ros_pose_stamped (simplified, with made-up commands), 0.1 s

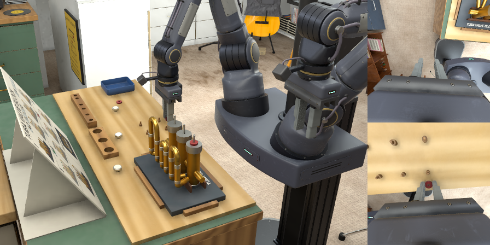R 324 -203 886, 0 0 -100, 0 -100 0, 19. L 267 377 1124, -1 0 -100, 0 -100 0, 29. Base. Camera 856 996 1583, -39 -79 -48, -90 44 1
right_pose: {position: {x: 0.3243, y: -0.2034, z: 0.8861}, orientation: {x: 1.000, y: 0.001, z: 0.000, w: 0.001}}
right_gripper: {position: 0.0190}
left_pose: {position: {x: 0.2667, y: 0.3769, z: 1.1242}, orientation: {x: 1.000, y: 0.000, z: -0.003, w: 0.000}}
left_gripper: {position: 0.0291}
base: {forward: 0.0000, left: 0.0000, turn_left: 0.000}

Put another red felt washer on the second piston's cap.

right_pose: {position: {x: 0.3262, y: -0.1996, z: 0.8946}, orientation: {x: 1.000, y: 0.002, z: 0.000, w: 0.001}}
right_gripper: {position: 0.0160}
left_pose: {position: {x: 0.2666, y: 0.3768, z: 1.1243}, orientation: {x: 1.000, y: 0.000, z: -0.002, w: 0.000}}
